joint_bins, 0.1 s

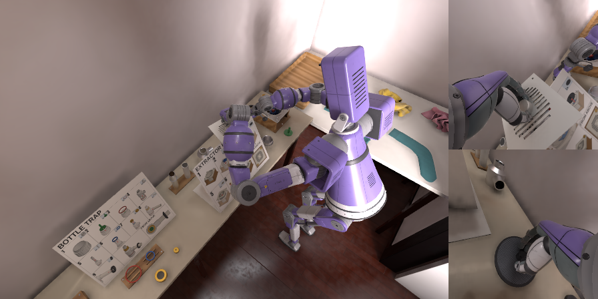R joints 93 17 -82 81 55 -53 23, 567 72 877, 0 0 -100, 71 70 0, 30, tips 15 25 124, 24 69 125, 7 70 125, -10 40 66. L joints 109 75 -46 115 91 -90 22, 445 300 1184, 0 0 -100, -96 30 0, 24, tips 15 -25 124, 24 -63 125, 6 -65 125, -10 -43 56. Torso joints 438. Base. Camera -111 815 2097, 43 -37 -82, -67 -74 -2

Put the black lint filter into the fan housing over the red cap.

128 128 128 128 128 128 128 77 128 129 128 128 128 128 128 127 128 128 128 128 128 128 128 128 128 128 128 25 128 128 128 128 128 128 128 128 128 128 128 128 128 128 128 128
